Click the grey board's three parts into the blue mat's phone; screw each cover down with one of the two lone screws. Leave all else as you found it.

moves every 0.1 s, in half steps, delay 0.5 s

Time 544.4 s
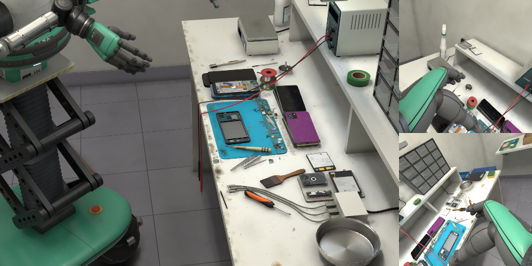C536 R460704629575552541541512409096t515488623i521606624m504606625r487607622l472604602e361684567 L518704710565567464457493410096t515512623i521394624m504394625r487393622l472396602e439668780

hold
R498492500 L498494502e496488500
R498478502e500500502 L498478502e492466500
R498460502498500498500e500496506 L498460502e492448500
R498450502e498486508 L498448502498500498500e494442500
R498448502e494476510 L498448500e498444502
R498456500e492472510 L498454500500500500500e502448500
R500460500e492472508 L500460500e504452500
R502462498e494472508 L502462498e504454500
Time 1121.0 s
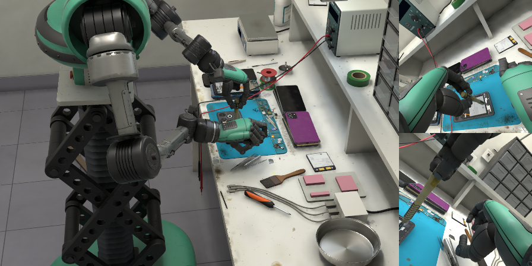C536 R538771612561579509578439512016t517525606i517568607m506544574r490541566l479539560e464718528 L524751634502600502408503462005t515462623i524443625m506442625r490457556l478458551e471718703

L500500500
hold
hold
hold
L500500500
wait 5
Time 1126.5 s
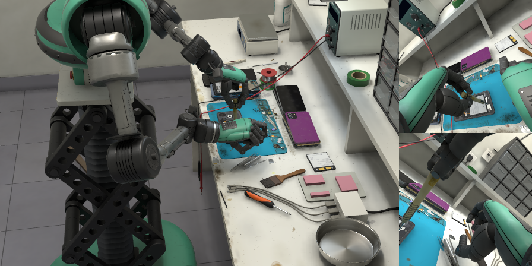C536 R538771612561579509578439512016t517525606i517568607m506544574r490541566l479539560e464718528 L524751634502600502408503462004t515462624i524443625m506442624r490457556l478458551e471717704

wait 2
L500500500500520500500
L500500500500544500500
L500500502500564498500
L500500502502580498500e494450582
L500500502502588498500t500490497i498506498
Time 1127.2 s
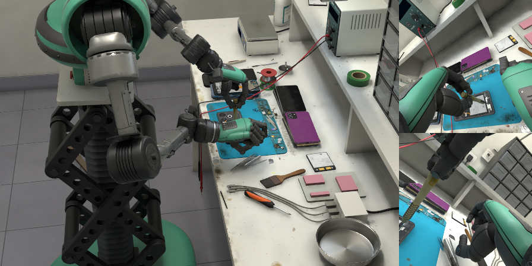C536 R538771612561579509578439512016t517525606i517568607m506544574r490541566l479539560e464718528 L524751634502600502408503462004t515462624i524443625m506442624r490457556l478458551e471717704

L500500502500588500500
L500500502500588500500
L500502502502590500500
L502500502500590500500
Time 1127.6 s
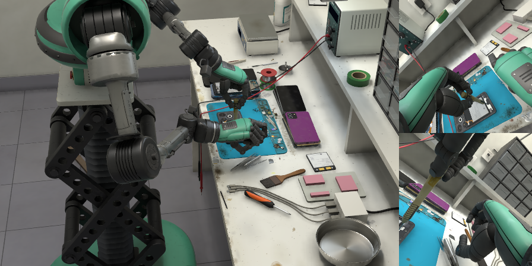C536 R538771612561579509578439512016t517525606i517568607m506544574r490541566l479539560e464718528 L524751634504600502400504505004t515462624i524443625m506442624r490457556l478458551e470711716

L502498500500590500500
L504498500500586500500
L506498500500582500500
L506496500498572500500
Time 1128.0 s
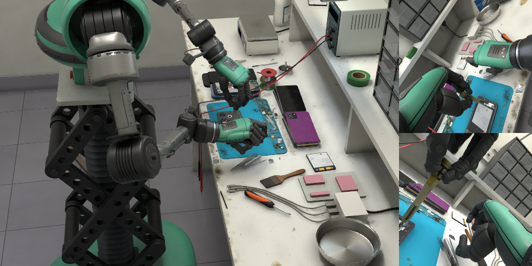C536 R538771612561579509578439512016t517525606i517568607m506544574r490541566l479539560e464718528 L523751635505600500424504565005t515462624i524443625m506442624r490457556l478458551e470698729

L502496498498556500500
L500498498500532500500
L500498500500512500500
hold
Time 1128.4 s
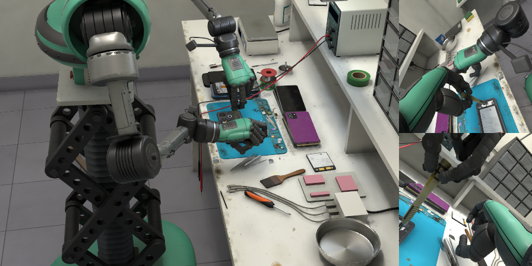C536 R538771612561579509578439512016t517525606i517568607m506544574r490541566l479539560e464718528 L524751635505600498478503597005t515462624i524443625m506442624r490457556l478458551e477688731

L500500500
hold
hold
hold
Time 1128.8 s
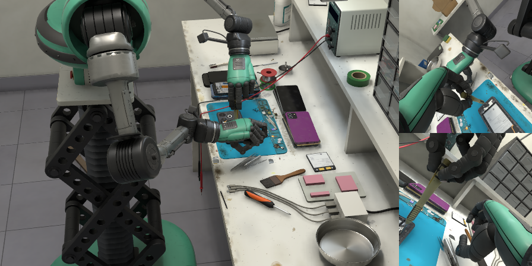C536 R538771612561579509578439512016t517525606i517568607m506544574r490541566l479539560e464718528 L524751634505600496504504600005t515462624i524443625m506442624r490457556l478458551e481687729

L498502500
hold
L500500500
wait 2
L500500496504500502500
L502500492508500502500
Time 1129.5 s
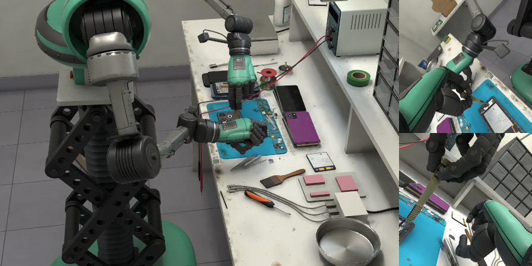C536 R538771612561579509578439512016t517525606i517568607m506544574r490541566l479539560e464718528 L524751634504600496504504600005t515462624i524443625m506442624r490457556l478458551e480687729

L503498488510500500500e523490487
L502498490510500500500
L503500488508500500500
L502500490508500502500t502489497
hold
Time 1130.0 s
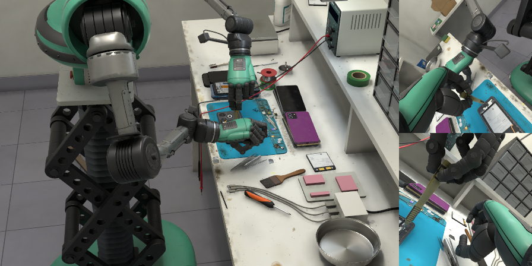C536 R538771612561579509578439512016t517525606i517568607m506544574r490541566l479539560e464718528 L524751634503600498504501600005t515462624i524443625m506442624r490457556l478458551e482687727

L500498498502500500500
hold
hold
hold
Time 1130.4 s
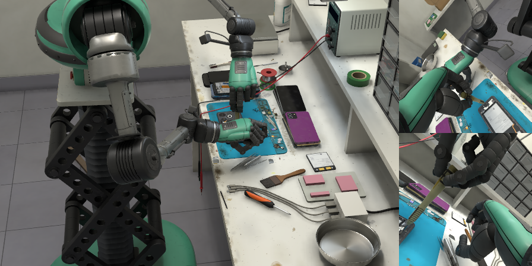C536 R538771612561579509578439512016t517525606i517568607m506544574r490541566l479539560e464718528 L525751632502600505504495600005t515462624i524443625m506442624r490457556l478458551e486686724

L500500500t501493497i499505498m500503499
Lt500498499i500502499m500501499
Lt500501500i500499500m500499500
Lt500501500i500498500
Lt500502500i500498500m500498500
hold
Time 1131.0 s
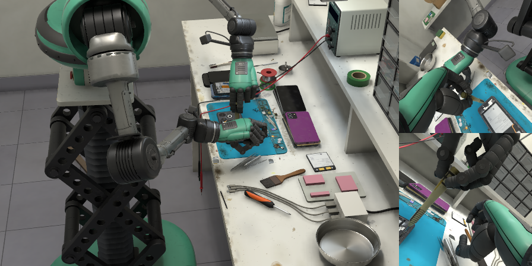C536 R538771612561579509578439512016t517525606i517568607m506544574r490541566l479539560e464718528 L525751631502600506504494600005t515462624i524443625m506442624r490457556l478458551e487686724

Li500499500
Lt500501500r500500501
Lt500502500r500502503l500501501
Lr500502506l501502505
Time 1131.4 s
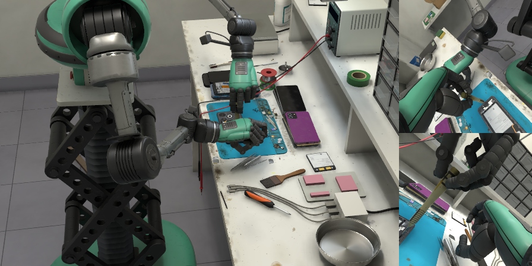C536 R538771612561579509578439512016t517525606i517568607m506544574r490541566l479539560e464718528 L525751631502600506504494600008t515464624i524441625m506441625r490457556l478458551e487686724

L500498500t500498501i500501501m501501501r500502509l501502508
Li500504501m501503501
Lt500497500i500504500m501504500
Lt500495498i499503499m500502499
Lt501491497i499503498m500503498r500500498l500500499
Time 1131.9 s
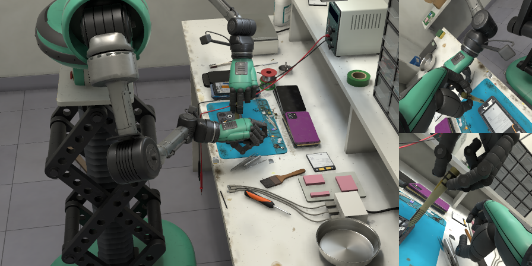C536 R538771612561579509578439512016t517525606i517568607m506544574r490541566l479539560e464718528 L525751631502600506504494600012t515466624i524440625m506439625r490459559l478459552e487686724

Li499502499m499502499r500500497l500500497
Lt501490497i499505498m499504498
Lt501488496i499506498m499505498r500500497
Li499507498r500500497l501499498
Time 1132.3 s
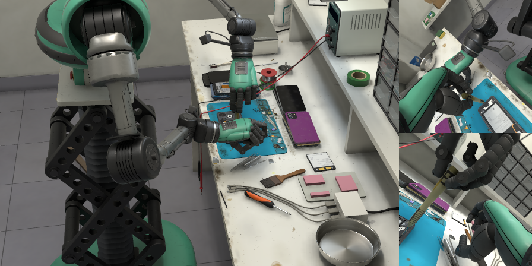C536 R538771612561579509578439512016t517525606i517568607m506544574r490541566l479539560e464718528 L525751631502600506504494600008t515465625i524442626m507442625r490460566l479461559e487686724

Lm500505498l501499498
Lr500500497l501499498
Ll500500498
L500496500r500499497l500500498
